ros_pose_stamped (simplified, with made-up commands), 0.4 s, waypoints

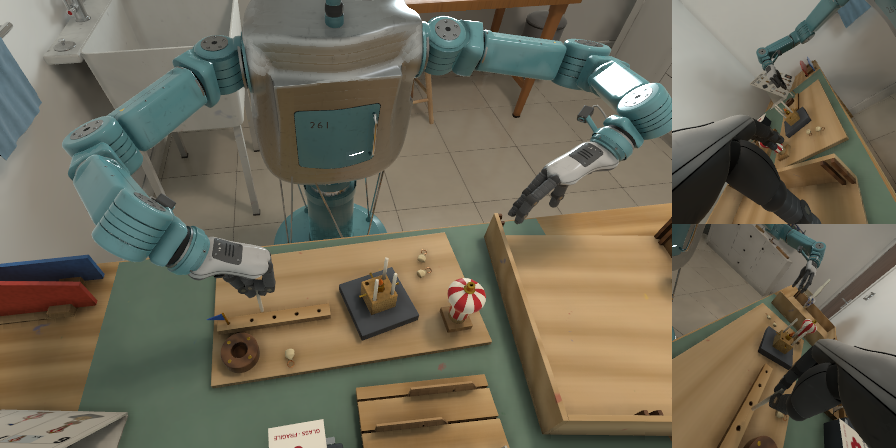R 594 -201 120, 1 5 -100, 8 100 5, 0, tips 15 39 124, 16 55 125, 6 44 68. L 510 313 133, 8 -25 -97, -33 91 -26, 96, tips 15 12 123, 21 -106 124, 4 -106 125. Base. Camera 942 -124 668, -64 10 -76, 16 99 -1
right_pose: {position: {x: 0.5935, y: -0.2012, z: 0.1202}, orientation: {x: 0.039, y: 0.999, z: 0.026, w: 0.002}}
right_gripper: {position: 0.0000}
right_thumb: {thumb_x: 0.0150, thumb_y: 0.0386, thumb_z: 0.1239}
right_index: {index_x: 0.0162, index_y: 0.0551, index_z: 0.1253}
right_middle: {middle_x: 0.0064, middle_y: 0.0436, middle_z: 0.0676}
left_pose: {position: {x: 0.5095, y: 0.3133, z: 0.1333}, orientation: {x: -0.171, y: 0.976, z: -0.129, w: 0.021}}
left_gripper: {position: 0.0960}
left_thumb: {thumb_x: 0.0152, thumb_y: 0.0120, thumb_z: 0.1231}
left_index: {index_x: 0.0212, index_y: -0.1057, index_z: 0.1242}
left_middle: {middle_x: 0.0041, middle_y: -0.1062, middle_z: 0.1253}
base: {forward: 0.0000, left: 0.0000, turn_left: 0.000}

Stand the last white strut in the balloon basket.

right_pose: {position: {x: 0.5868, y: -0.1077, z: 0.1397}, orientation: {x: 0.151, y: 0.988, z: 0.025, w: 0.004}}
right_thumb: {thumb_x: 0.0161, thumb_y: 0.0451, thumb_z: 0.1222}
right_index: {index_x: 0.0169, index_y: 0.0502, index_z: 0.1239}
right_middle: {middle_x: 0.0064, middle_y: 0.0447, middle_z: 0.0641}
left_pose: {position: {x: 0.5093, y: 0.3133, z: 0.1332}, orientation: {x: -0.171, y: 0.976, z: -0.129, w: 0.021}}
base: {forward: 0.0000, left: 0.0001, turn_left: 0.000}
